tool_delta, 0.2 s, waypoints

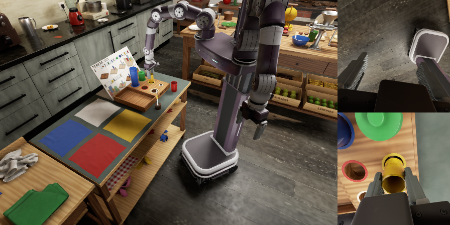R -163 825 1415, 0 100 0, 50 0 87, 41. L 325 594 575, 0 100 0, -42 0 91, 94. Base. Camera 931, -1 66 75, 100 2 0

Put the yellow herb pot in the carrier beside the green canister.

R500499512500500500494 L500500500
